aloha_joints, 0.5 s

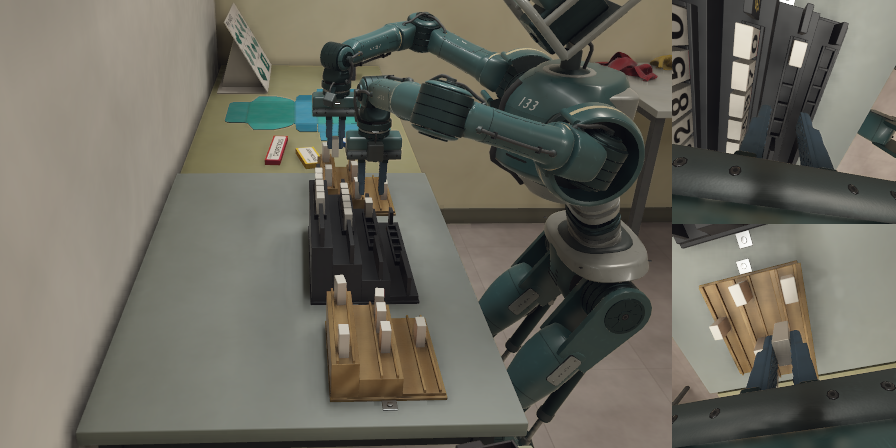R joints 112 50 -109 98 -76 86 -45, 476 -253 161, 0 0 -100, 100 0 0, 15. L joints 111 15 -105 98 110 -78 170, 411 0 154, 0 -1 -100, -100 -1 0, 30. Torso joints 334. Base. Camera 559 1371 758, -5 -89 -45, -100 5 2
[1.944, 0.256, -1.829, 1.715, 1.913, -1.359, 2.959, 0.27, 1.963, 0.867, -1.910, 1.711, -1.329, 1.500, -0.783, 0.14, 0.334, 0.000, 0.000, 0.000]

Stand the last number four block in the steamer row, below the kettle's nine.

[1.992, 0.636, -1.915, 1.929, 1.859, -1.373, 2.770, 0.27, 1.972, 0.672, -1.862, 1.796, -1.274, 1.467, -0.513, 0.00, 0.335, 0.000, 0.000, 0.000]
